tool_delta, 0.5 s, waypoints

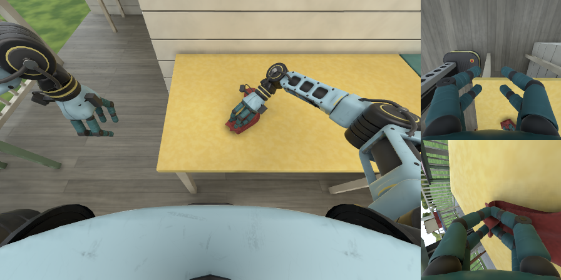R 101 507 348, -61 68 -40, 57 73 37, 0, tips 19 -4 130, 19 5 130, -19 7 130, -19 -9 131. L -307 372 244, 0 100 0, 0 0 100, 32, tips 18 25 131, 19 -24 131, -19 -24 131, -19 24 131. Base. Head 0 62. Camera 1343, 0 88 47, 100 0 0

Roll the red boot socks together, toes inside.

R500508499494500500500t500523485i500465473m500467476r500536474 L500500500500500500501t500499500i500500500m500500500r500500501 B500500500
